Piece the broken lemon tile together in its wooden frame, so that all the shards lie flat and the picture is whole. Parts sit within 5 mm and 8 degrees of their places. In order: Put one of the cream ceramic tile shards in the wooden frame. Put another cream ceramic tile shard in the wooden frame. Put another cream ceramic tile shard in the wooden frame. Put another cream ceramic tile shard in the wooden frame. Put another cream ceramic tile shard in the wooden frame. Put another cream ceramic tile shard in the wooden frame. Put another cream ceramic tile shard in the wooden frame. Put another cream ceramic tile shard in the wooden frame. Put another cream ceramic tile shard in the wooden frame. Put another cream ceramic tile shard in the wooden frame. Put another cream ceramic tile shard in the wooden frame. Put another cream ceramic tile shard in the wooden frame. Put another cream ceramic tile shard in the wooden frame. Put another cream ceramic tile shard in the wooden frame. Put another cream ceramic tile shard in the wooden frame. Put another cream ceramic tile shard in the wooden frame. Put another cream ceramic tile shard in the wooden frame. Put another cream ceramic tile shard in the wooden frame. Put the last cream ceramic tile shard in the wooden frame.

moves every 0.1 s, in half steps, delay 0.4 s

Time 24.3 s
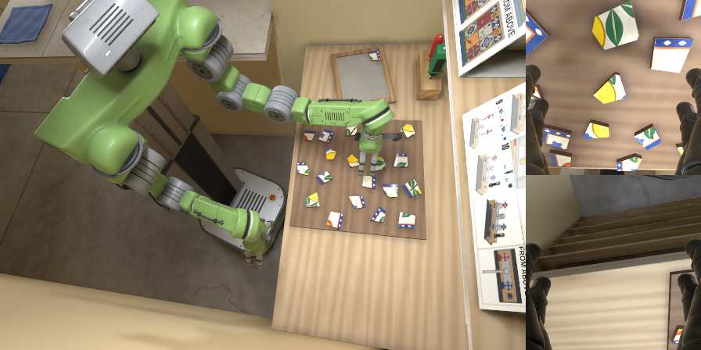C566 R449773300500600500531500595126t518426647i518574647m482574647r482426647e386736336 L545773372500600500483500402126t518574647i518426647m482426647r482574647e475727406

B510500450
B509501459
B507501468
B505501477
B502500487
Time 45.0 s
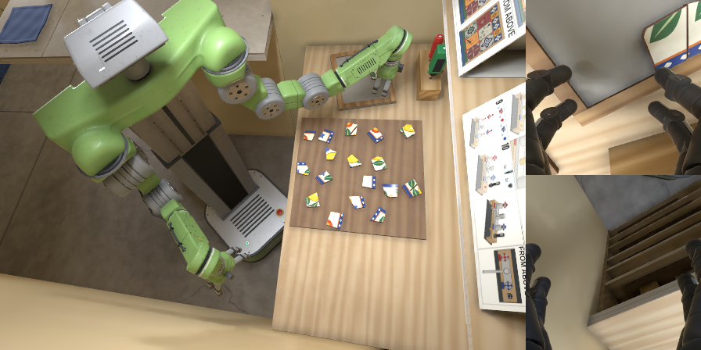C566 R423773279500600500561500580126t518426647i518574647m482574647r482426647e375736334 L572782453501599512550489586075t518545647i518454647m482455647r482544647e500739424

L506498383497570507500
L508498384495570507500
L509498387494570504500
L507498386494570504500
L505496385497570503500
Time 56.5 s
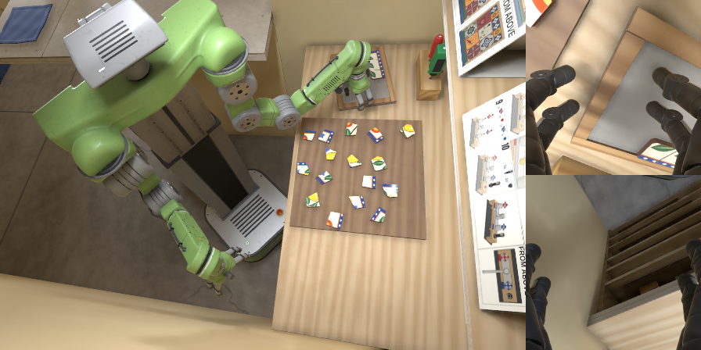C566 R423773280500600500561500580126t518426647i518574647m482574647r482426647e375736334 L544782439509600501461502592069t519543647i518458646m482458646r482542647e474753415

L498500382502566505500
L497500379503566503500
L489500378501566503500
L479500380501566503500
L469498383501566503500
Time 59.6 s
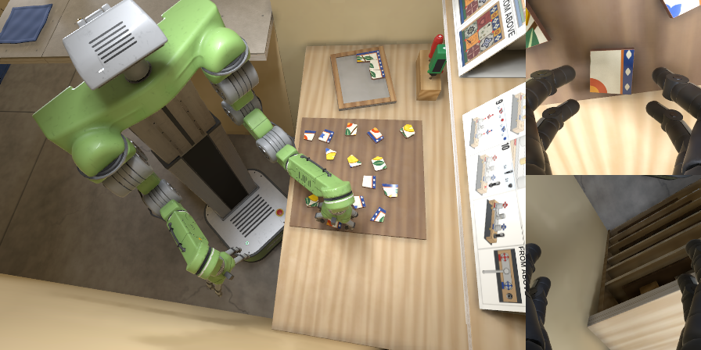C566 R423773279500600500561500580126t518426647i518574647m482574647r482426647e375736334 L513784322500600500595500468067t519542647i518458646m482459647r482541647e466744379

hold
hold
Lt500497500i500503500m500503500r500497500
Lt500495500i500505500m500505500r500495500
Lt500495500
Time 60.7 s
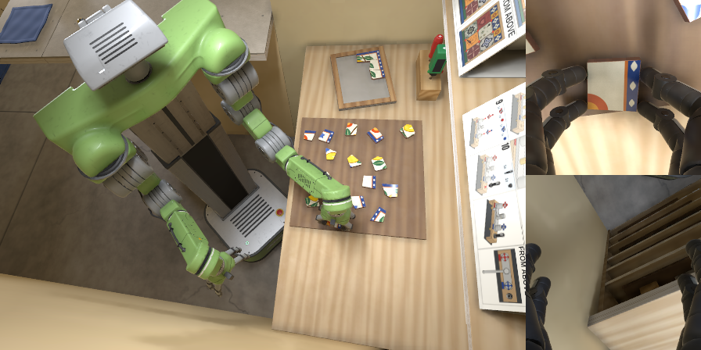C566 R423773279500600500561500580126t518426647i518574647m482574647r482426647e375736334 L513790322500600500595500468047t519530647i518468646m482466646r482532647e465747380

L511462531t500489498i500515496m500515497r500486497
L524458560500496500500
L536472589500494500500m500514497e494480541
L545490608501492498500e489488547
L548498616501492498500
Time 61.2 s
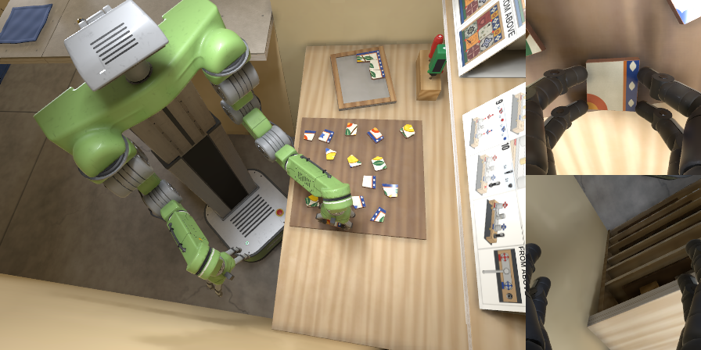C566 R423773279500600500561500580126t518426647i518574647m482574647r482426647e375736334 L513787324500600500595500468044t519528647i518469647m482467646r482530646e465745380

L548500618501492498500
L548500616503492499500
L548500616503492499500
L547500615501492498500
L548498616501492498500
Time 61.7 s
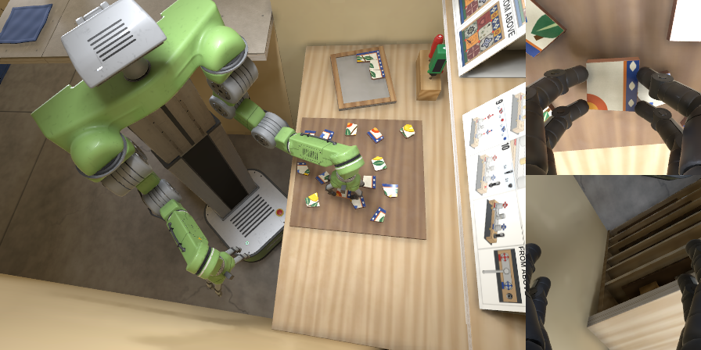C566 R423773280500600500561500580126t518426647i518574647m482574647r482426647e375736334 L524782350501600499596498474043t519528647i518469646m482468646r482530646e463742391

L548498618503492497500
L548498618503490497500
L548498618501490498500
L548500618501492498500
L549498619502492496500
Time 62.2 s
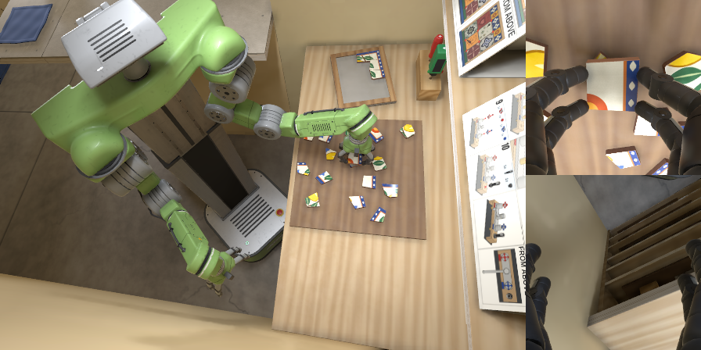C566 R423773279500600500561500580126t518426647i518574647m482574647r482426647e375736334 L537782381502600499598498481043t519528647i518469646m482468646r482530646e463741399

L548498618502492496500
L548496618502492496500
L548496618502492496500
L548498618503492497500
L548498616502492496500
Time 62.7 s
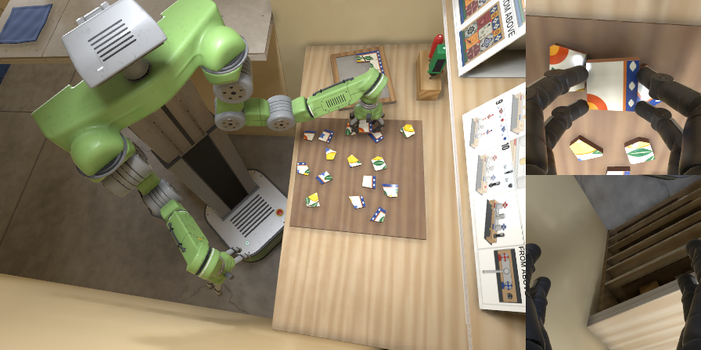C566 R423773279500600500561500580126t518426647i518574647m482574647r482426647e375736334 L551782416503600499599496490043t519528647i518469646m482468646r482530646e475739407

L546498611502492496500
L542502605502492496500
L534506584502494496500
L523510560502496496500
L511506531
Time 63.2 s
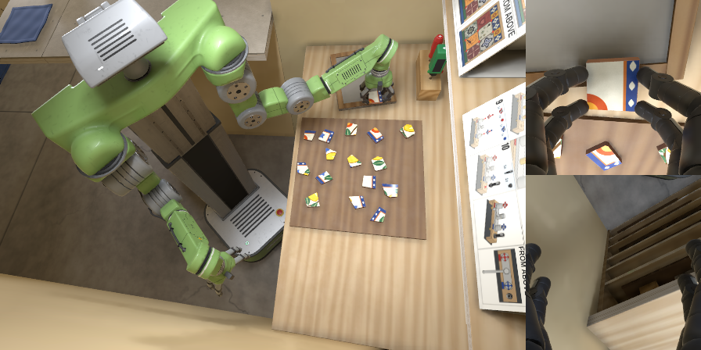C566 R423773280500600500561500580126t518426647i518574647m482574647r482426647e375736334 L563783445504600500600496497043t519528647i518469646m482468646r482530646e487735418

hold
hold
hold
L497498501
hold
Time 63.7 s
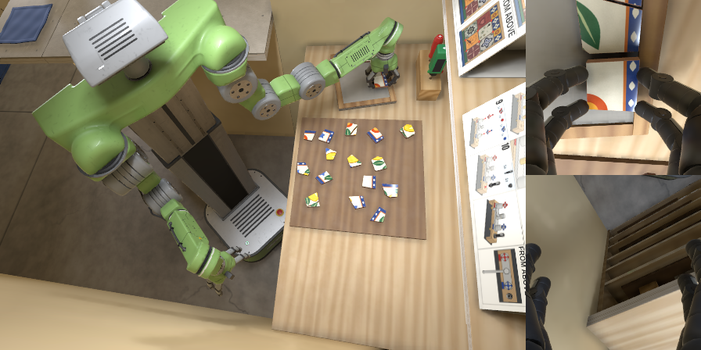C566 R423773280500600500561500580126t518426647i518574647m482574647r482426647e375736334 L570785462505600500600495500043t519528647i518469646m482468646r482530646e497730428

hold
L496498500
hold
hold
hold
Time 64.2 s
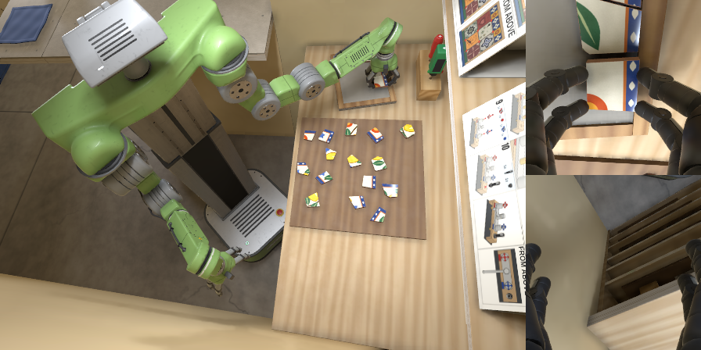C566 R423773280500600500561500580126t518426647i518574647m482574647r482426647e375736334 L570785462506600500600494500043t519528647i518469646m482468646r482530646e497731428

L499500502
L499504502
L498512499500502500500
L498516499
L497512501501500498500
L497502503
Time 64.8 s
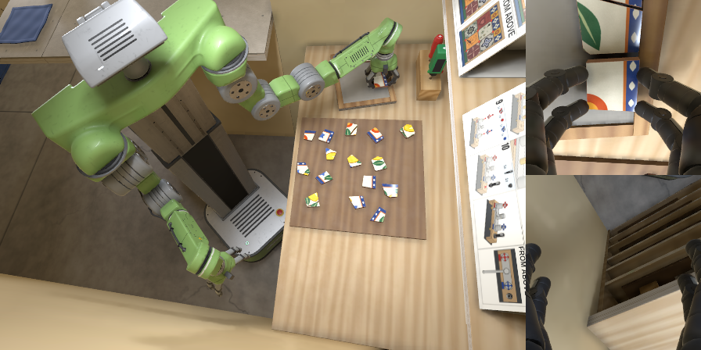C566 R423773280500600500561500580126t518426647i518574647m482574647r482426647e375736334 L570785462506600500600494500043t519528647i518469646m482468646r482530646e497731428

L497498503
L498500504
hold
hold
L497500501t500493498i500511498m500511498r500491498
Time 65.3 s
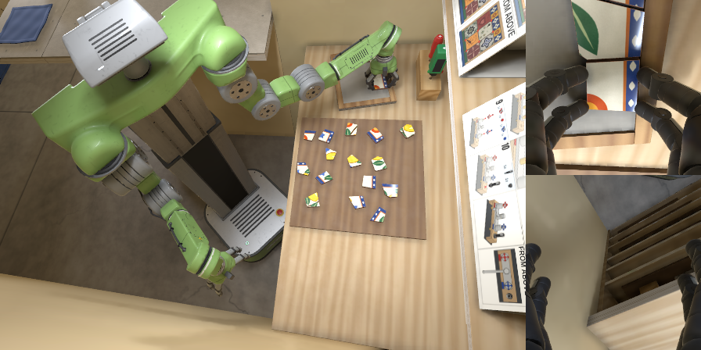C566 R423773280500600500561500580126t518426647i518574647m482574647r482426647e375736334 L570788462506600501600494500043t519528647i518469646m482468646r482530646e497732428

Lt500498499i500504499m500504499r500497499
Lt500501500i500499500m500499500r500501500
Lt500501500i500499500m500499500r500501500
Lt500502500i500498500m500498500r500502500
L498496499t500502500i500498500m500498500r500503500
L498484499t500507500i500495500m500495500r500507501
L498472495500498500500t500510500i500492500m500492500r500509501
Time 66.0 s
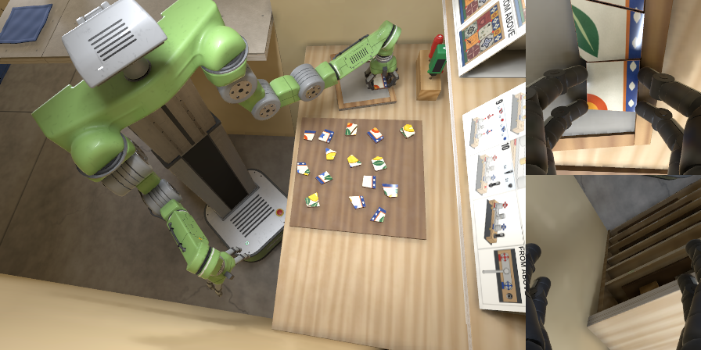C566 R423773280500600500561500580126t518426647i518574647m482574647r482426647e375736334 L570788462507600500600493500046t519529647i518468647m482466647r482531646e497732429

L495468470497490501500i500494500m500495500
L493472440497480501500m500498500
L490484411499470502500t500501500
L490494391499464502500
L491498383497462503500
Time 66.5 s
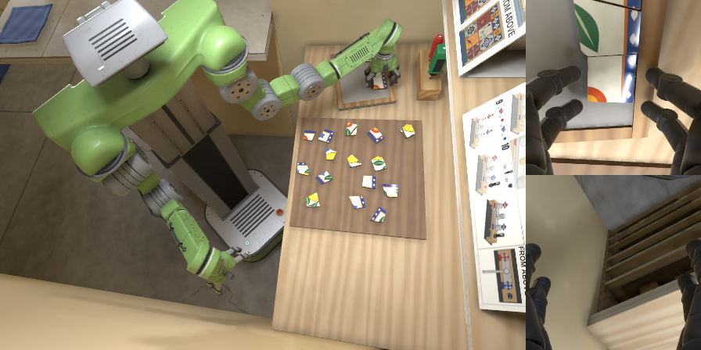C566 R423773280500600500561500580126t518426647i518574647m482574647r482426647e375736334 L570785461506600500600494501061t519538647i518462647m482460647r482538647e497731428

L493498384497462503500
L493500384497462503500
L491500383497460503500
L488498384497460503500
L490498385497462501500
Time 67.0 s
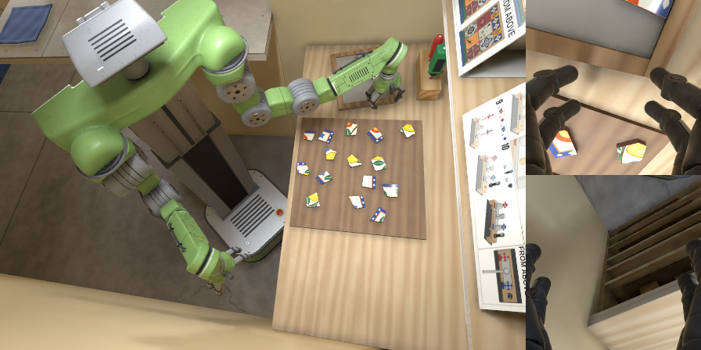C566 R423773279500600500561500580126t518426647i518574647m482574647r482426647e375736334 L569782434505600501595495531065t519540647i518460647m482459647r482541647e493735417

L491500383497462501500
L491498383497462503500
L490498385497462503500
L490498385497462501500
L490498385497462501500
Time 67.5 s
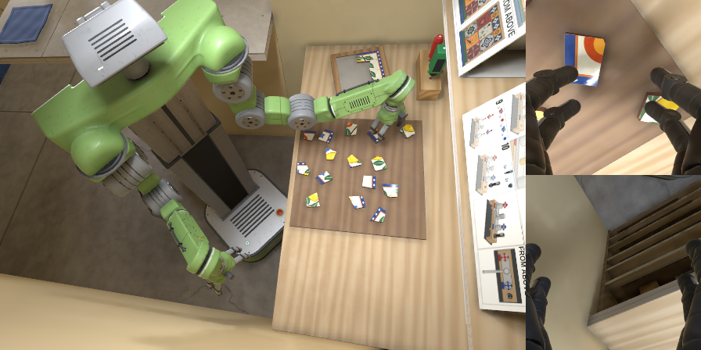C566 R423773280500600500561500580126t518426647i518574647m482574647r482426647e375736334 L567782403504600501577497564065t519540647i518460647m482459647r482541647e490739404

L490496385497462501500
L490498389497464501500
L491498398497466501500
L493498419497472501500
L494496443497480501500
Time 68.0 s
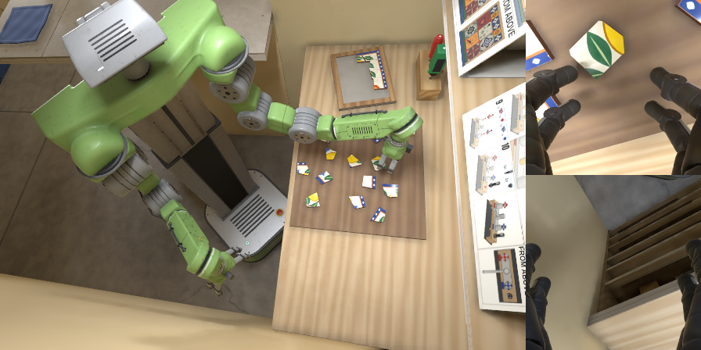C566 R423773280500600500561500580126t518426647i518574647m482574647r482426647e375736334 L566782371501600501549499587065t519540647i518460647m482459647r482541647e493740392

L495498472498490499500
L497498492
hold
L499496502500500500500
hold
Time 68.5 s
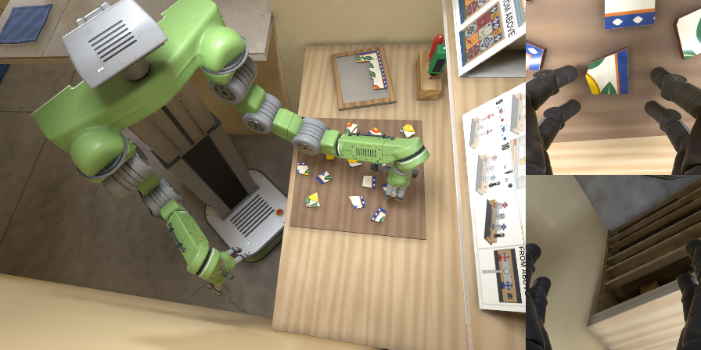C566 R423773279500600500561500580126t518426647i518574647m482574647r482426647e375736334 L564782348500600500525500597065t519540647i518460647m482459647r482541647e496738380

hold
L495524502t500497500i500503500m500503500r500497500
L494544504t500495500i500505500m500505500r500495500
L494540504t500495500m500505500
L497524503t500498500
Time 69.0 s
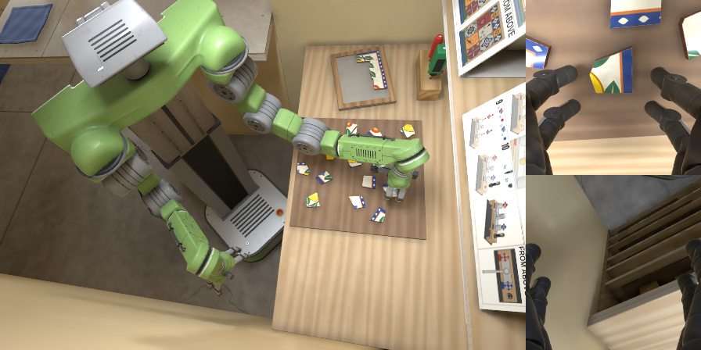C566 R423773279500600500561500580126t518426647i518574647m482574647r482426647e375736334 L564782348500600500525500597065t519540647i518460647m482459647r482541647e496738380

L497512501t500494499i500509499m500509499r500491499
Lt500499500i500501500m500501500r500499500
Lr500499500
hold
Lt500497500i500502500m500502500r500497500
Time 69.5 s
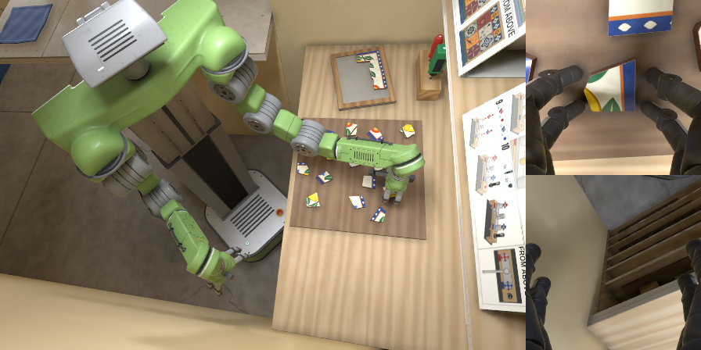C566 R423773279500600500561500580126t518426647i518574647m482574647r482426647e375736334 L564790348500600500525500597055t519536647i518465647m482464647r482536647e495742381

Lt500495500i500504500m500504500r500495500
L497504501t500495500
Lt500495500i500504500m500505500r500495500
Lt500495500i500504500m500504500r500495500
Lt500495500i500504500m500501500r500500501
Lt500499500i500504500m500499500
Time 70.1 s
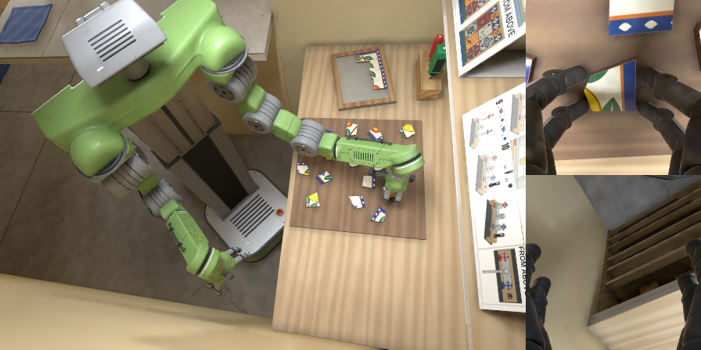C566 R423773279500600500561500580126t518426647i518574647m482574647r482426647e375736334 L564790348500600500525500597046t519531647i518469646m482468646r482532646e495742381

Lt500497499m500505499r500496499
Lt500494498i500509498m500510498r500490498
L497502501t500490497i500514497m500515497r500485496
L498490504
L497476507
L496460531i500512497
L490456559
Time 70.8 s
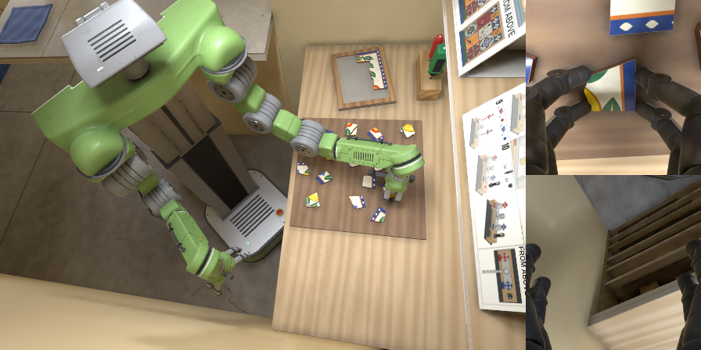C566 R423773279500600500561500580126t518426647i518574647m482574647r482426647e375736334 L564790348500600500525500597037t519526646i518473646m482471646r482529646e495742380

L487470588500498500500
L484488609502496501500
L485496617504494502500
L485498617
L486500616502496501500
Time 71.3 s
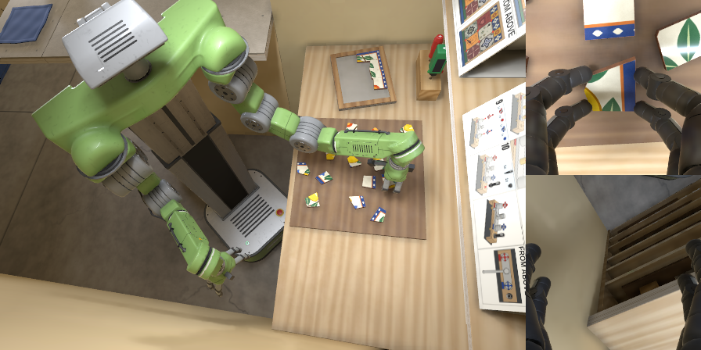C566 R423773279500600500561500580126t518426647i518574647m482574647r482426647e375736334 L562783360501600500524500597037t519525646i518473646m482471646r482529646e492742386

L486500616502494501500
L485498617504494502500
L483498617504496500500
L483500617504496500500
L485500617502496501500
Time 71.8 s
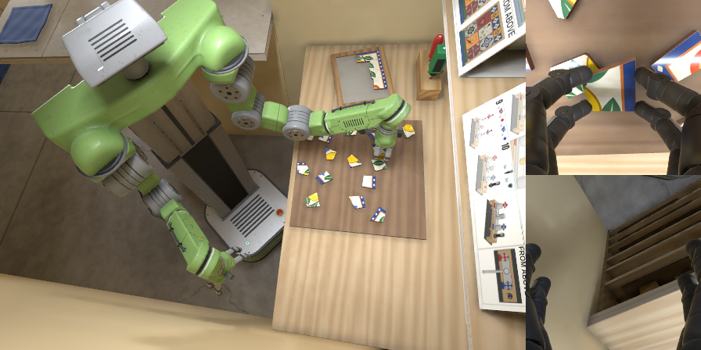C566 R423773280500600500561500580126t518426647i518574647m482574647r482426647e375736334 L559782388501600501520499598037t519525646i518473646m482471646r482529646e486744397

L486498616502496501500
L484498615504496500500
L484498615504494500500
L484498615
L484498615503496499500
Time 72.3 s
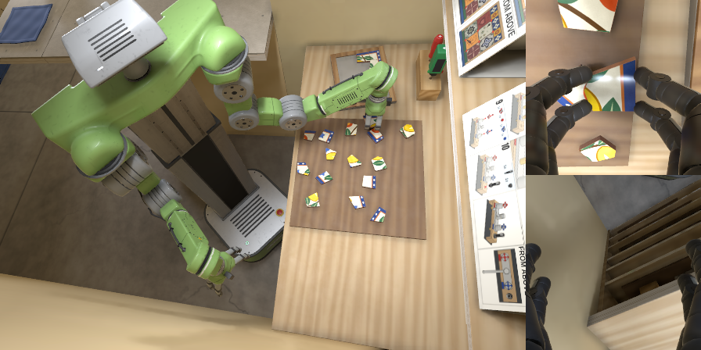C566 R423773280500600500561500580126t518426647i518574647m482574647r482426647e375736334 L555782420501600502516498599037t519525646i518473646m482471646r482529646e482744408

L483498617503494499500
L484498615503494499500
L484498615
L486496614504496500500
L485496613
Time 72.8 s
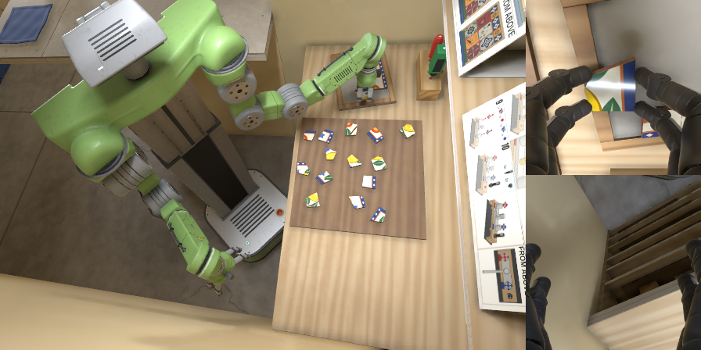C566 R423773280500600500561500580126t518426647i518574647m482574647r482426647e375736334 L550782454501600503511496599037t519525646i518473646m482471646r482529646e483742421

L484498610503496499500
L485502602503496497500
L490508580503496497500
L492512555
L496506529503498499500
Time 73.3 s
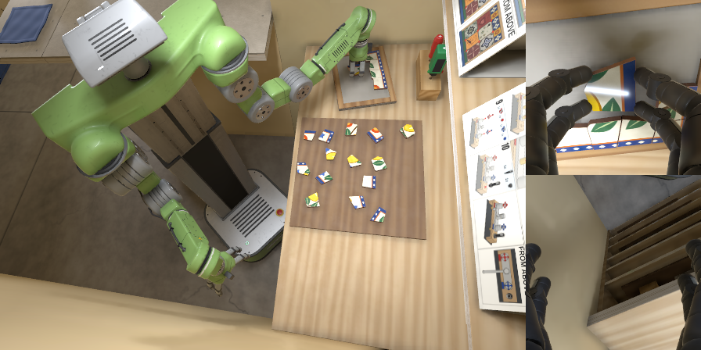C566 R423773280500600500561500580126t518426647i518574647m482574647r482426647e375736334 L547782483500600505508495600037t519525646i518473646m482471646r482529646e486738433

L499500508
hold
hold
hold
hold
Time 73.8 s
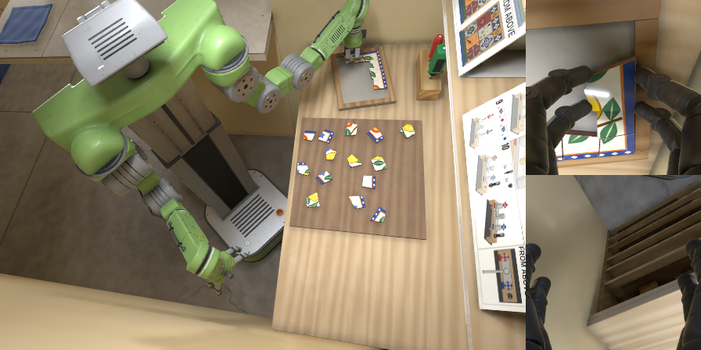C566 R423773280500600500561500580126t518426647i518574647m482574647r482426647e375736334 L545785499500600506505494600037t519525646i518473646m482471646r482529646e488735444

hold
L499498497
hold
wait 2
L497500501
L497506501
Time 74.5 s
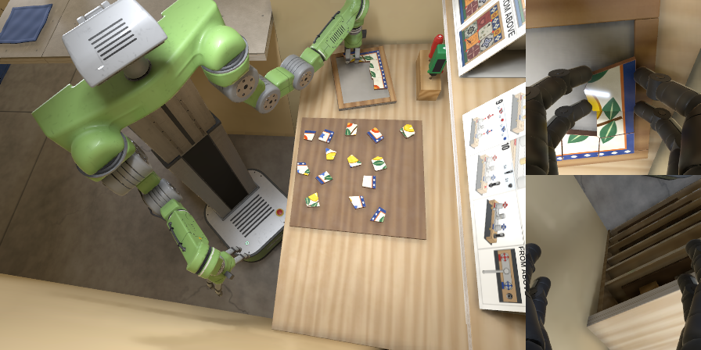C566 R423773280500600500561500580126t518426647i518574647m482574647r482426647e375736334 L545785499501600506505494600037t519525646i518473646m482471646r482529646e488735443

L497512501
L497518501
L498512499
L500502500
L500498500
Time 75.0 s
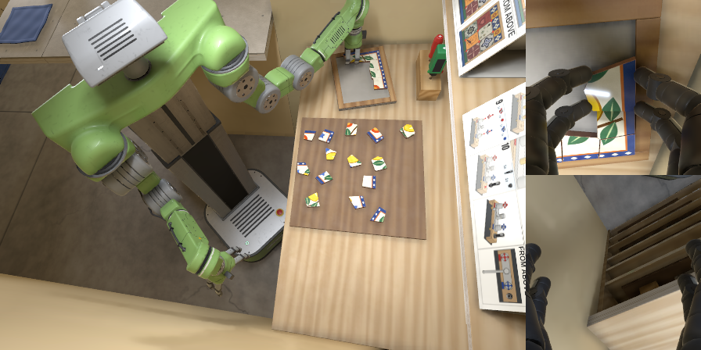C566 R423773280500600500561500580126t518426647i518574647m482574647r482426647e375736334 L545786499501600506505494600037t519525646i518473646m482471646r482529646e488735443

L501500498
hold
L498498499
hold
hold
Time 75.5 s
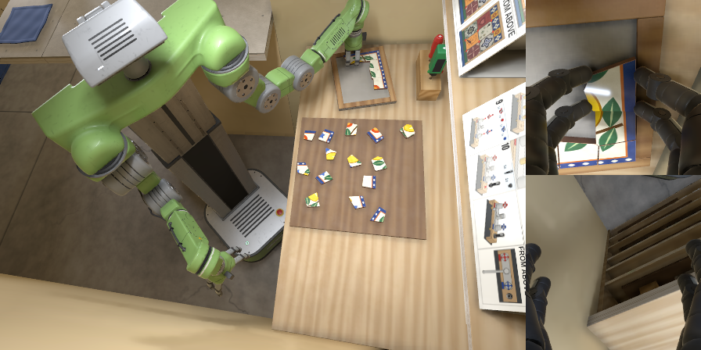C566 R423773280500600500561500580126t518426647i518574647m482574647r482426647e375736334 L545788499501600506505494600037t519525646i518473646m482471646r482529646e488736443

L498500499t500496499i500507498m500507498r500494499
Lt500501500i500501500m500501500r500499500
Li500499500m500499500r500501500
Lt500502500i500498500m500499500r500502500
L497498501t500502500i500498500m500498500r500502500
L497496501t500503500i500498500m500497500r500503500
L498484499t500510500i500492500m500492500r500509500
L496472494t500514500i500487500m500487500r500514500
L487468470500498500500t500512500m500490500r500510500
L477474440500496500500r500505500
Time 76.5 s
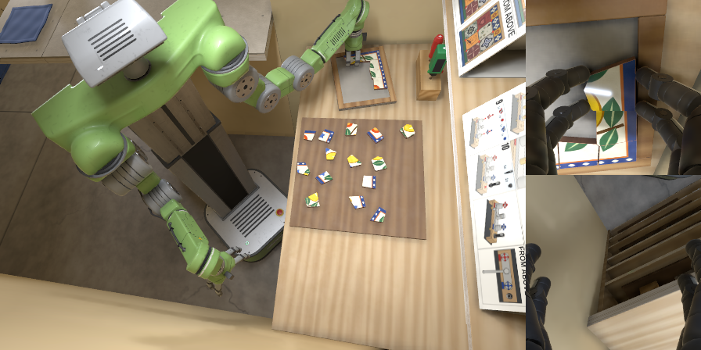C566 R423773280500600500561500580126t518426647i518574647m482574647r482426647e375736334 L545788499501600506505494600042t519528646i518470647m482469647r482531646e489736443

L468484411500494500500
L464494391497494501500
L461500383497494501500i500499500
L460500385497492501500
L460500385496492500500
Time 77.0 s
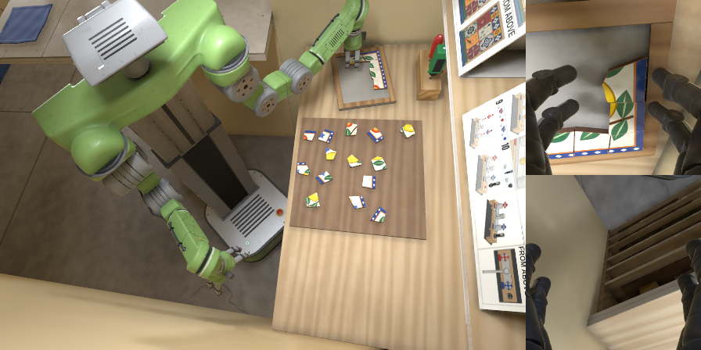C566 R423773280500600500561500580126t518426647i518574647m482574647r482426647e375736334 L543783493501600507504493600068t519542646i518458647m482457647r482543646e486738439

L461502383495492502500
L461502383497492503500
L462500384497492501500
L484500384497494501500
L510500385497494503500
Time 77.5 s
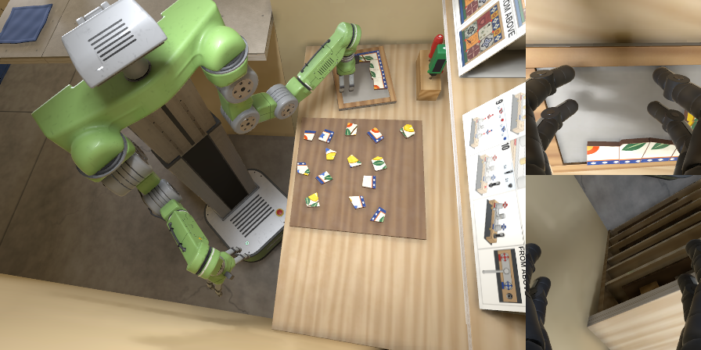C566 R423773279500600500561500580126t518426647i518574647m482574647r482426647e375736334 L533782462502600506497494600070t519543646i518457647m482457647r482543646e471746420

L534500390495492502500
L549502395496492500500
L549502395496492500500
L540500391496492500500
L518498386498494499500
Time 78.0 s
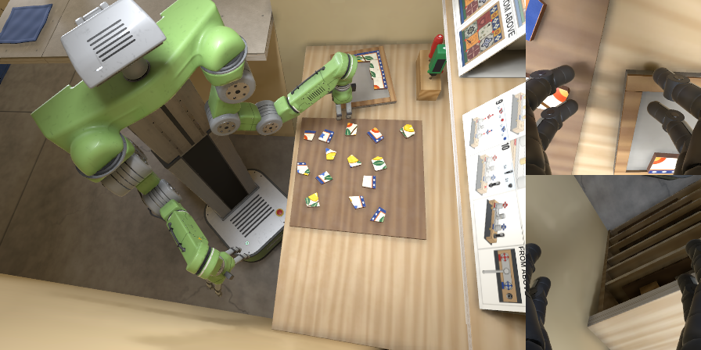C566 R423773279500600500561500580126t518426647i518574647m482574647r482426647e375736334 L529782431501600506490495599070t519543646i518457647m482457647r482543646e459748408

L496498381498494499500
L482498379496492498500
L475498381496492498500
L463498382496492498500
L455498385496492500500
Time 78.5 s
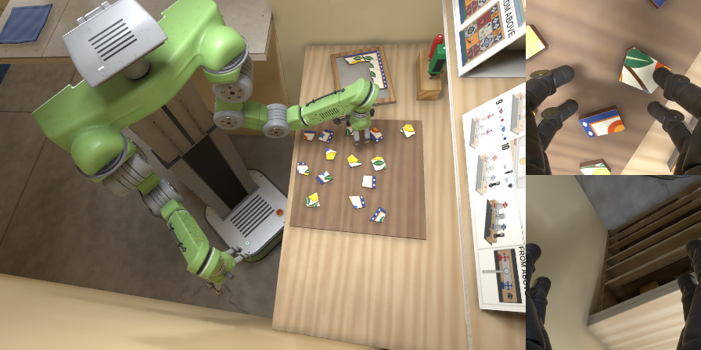C566 R423773280500600500561500580126t518426647i518574647m482574647r482426647e375736334 L540782401500600504483496598070t519543646i518457647m482457647r482543646e468747403

L449500389496494500500
L444500391497494501500
L435498396497492501500
L427500400497492501500
L421500405496492500500
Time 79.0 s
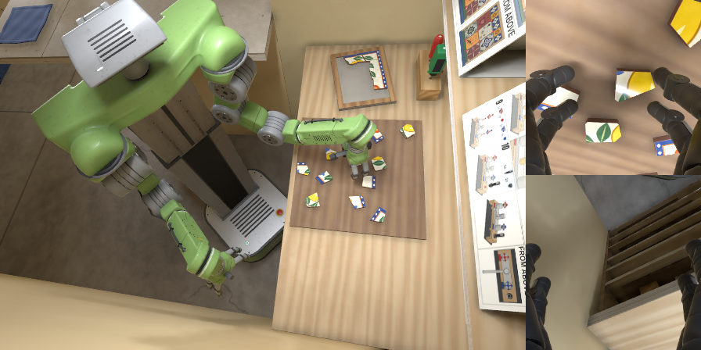C566 R423773279500600500561500580126t518426647i518574647m482574647r482426647e375736334 L532782369501600503476497597070t519543646i518457647m482457647r482543646e466747395

L415498418496492500500
L409498459497494501500
L407500499497494501500
L426500525497494501500
L452500536
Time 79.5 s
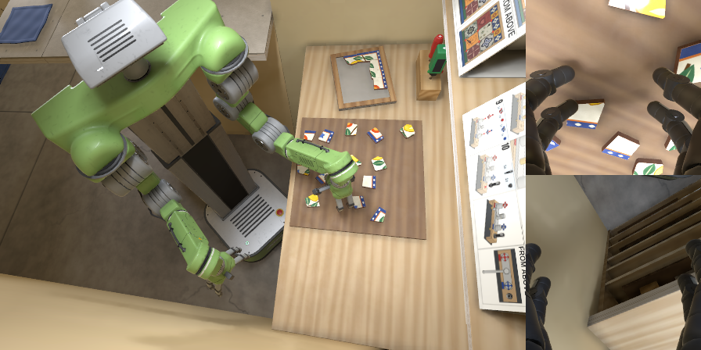C566 R423773279500600500561500580126t518426647i518574647m482574647r482426647e375736334 L515782341501600502469499595070t519543646i518457647m482457647r482543646e462747389

L476500525499498502500
hold
hold
hold
hold
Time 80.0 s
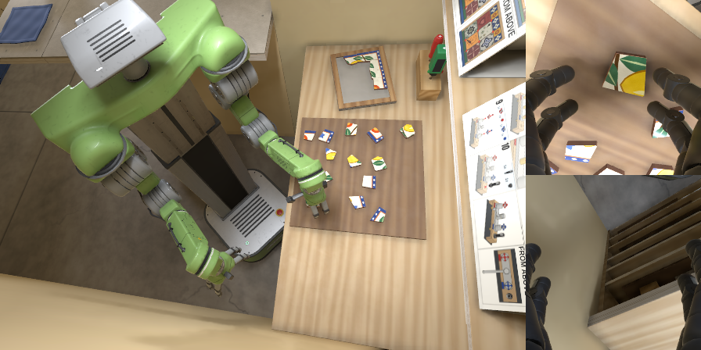C566 R423773280500600500561500580126t518426647i518574647m482574647r482426647e375736334 L495782340501600500464500593070t519543646i518457647m482457647r482543646e451748397

hold
L496498505
L498500506
hold
hold
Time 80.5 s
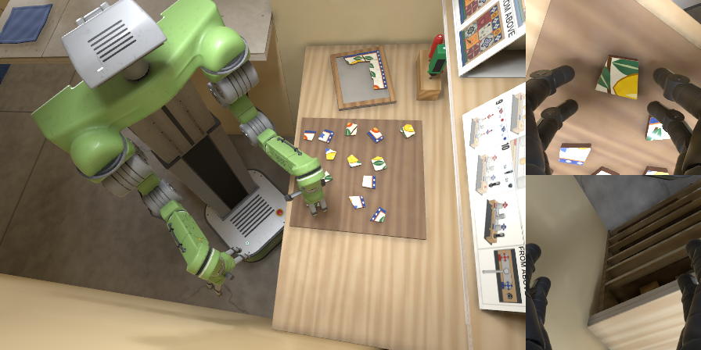C566 R423773279500600500561500580126t518426647i518574647m482574647r482426647e375736334 L495782340500600500464500593070t519543646i518457647m482457647r482543646e451748397

hold
hold
Lt500493500i500506500m500505500r500495500
hold
Lm500505500
Li500505500
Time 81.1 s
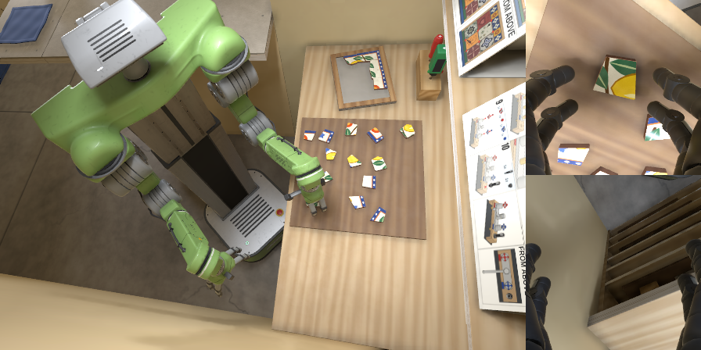C566 R423773279500600500561500580126t518426647i518574647m482574647r482426647e375736334 L494782341500600500464500593070t519543646i518457647m482457647r482543646e450748398

Li500504500
Li500504500r500499500
Li500504500
Li500504500
Li500504500
Li500504500
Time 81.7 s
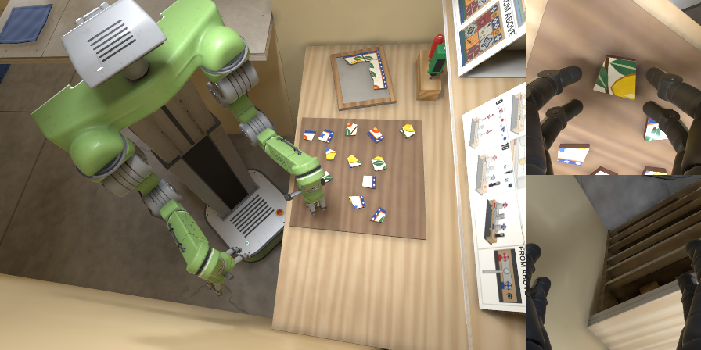C566 R423773279500600500561500580126t518426647i518574647m482574647r482426647e375736334 L494782341500600500464500593056t519536646i518464647m482462647r482539646e450748398

Li500504500
Li500504500
L497502501i500504500
L495522502i500503500e495508507
L495542502500498500500i500502500e493516510
L497540503
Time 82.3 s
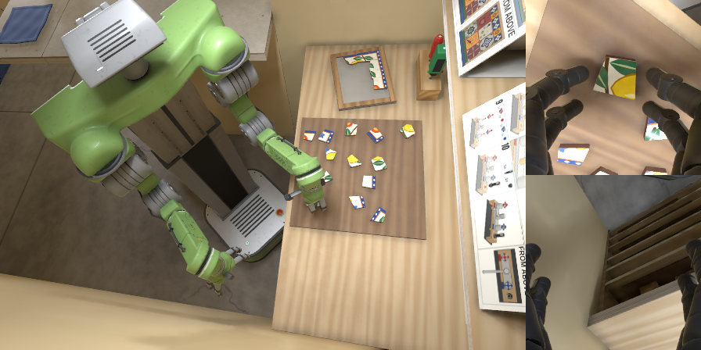C566 R423773279500600500561500580126t518426647i518574647m482574647r482426647e375736334 L494782341500600500464500593050t519536646i518471647m482462647r482538646e450748398

L499524502
L499510502
hold
hold
Lt500497500i500503500m500503500r500497500
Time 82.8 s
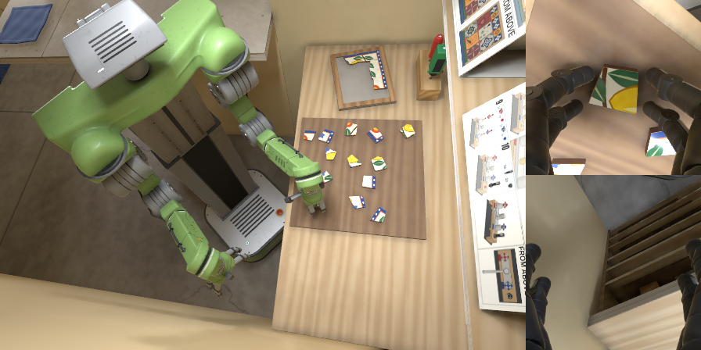C566 R423773279500600500561500580126t518426647i518574647m482574647r482426647e375736334 L494789341500600500463500593045t519536646i518475647m482462647r482538646e449751399

Lt500495500i500505500m500505500r500495500e499490502
Lt500495500
Lt500495500i500505500m500505500r500495500
Lt500495500i500505500m500505500r500495500
Lt500495500i500505500m500505500
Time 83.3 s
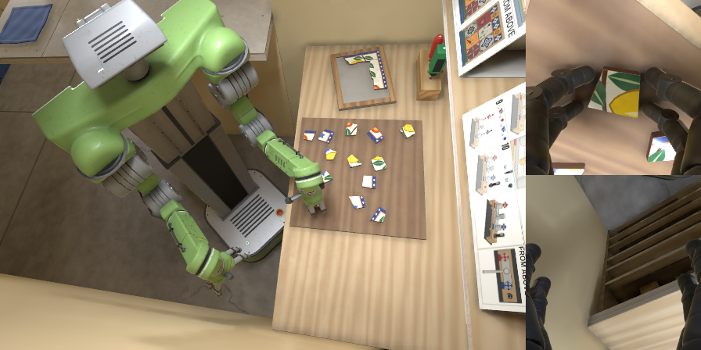C566 R423773279500600500561500580126t518426647i518574647m482574647r482426647e375736334 L494790341500600500463500593043t519535646i518476647m482463647r482537646e449752399

Lt500499500i500502500m500502500r500498500
Lt500496499i500507498m500508499r500493499
L497500501t500492497i500512495m500513497r500488497
L497488501t500490498i500514495m500515497r500486497
L503474499t500491498
L522460479500494500500
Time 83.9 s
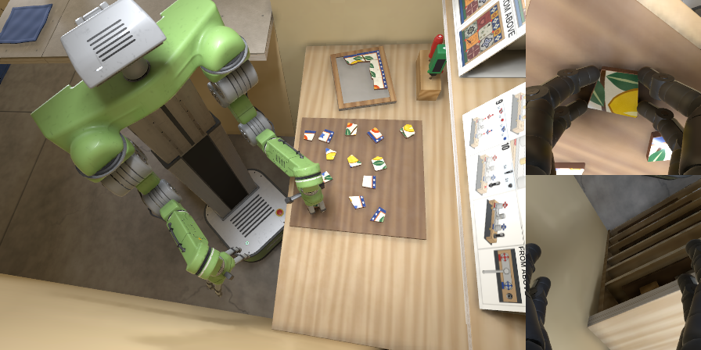C566 R423773279500600500561500580126t518426647i518574647m482574647r482426647e375736334 L494790341500600500463500593033t519529647i518480647m482466647r482532647e449750400

L542458463500486500500
L572472474499480497500
L592490502500478496500
L594498544500476496500
L586498580500474496500
